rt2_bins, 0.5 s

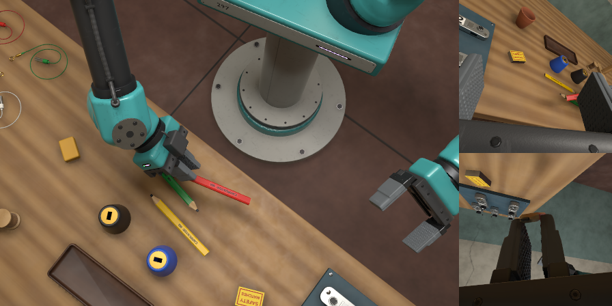R 574 -35 920, 12 68 -72, -95 -15 -29, 14. L 519 332 1002, 90 -40 -19, -27 -84 48, 94. Camera 717 118 1755, -24 -11 -96, -43 90 0

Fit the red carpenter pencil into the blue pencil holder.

0 156 128 149 86 94 177 255 128 128 128 128 128 128 0
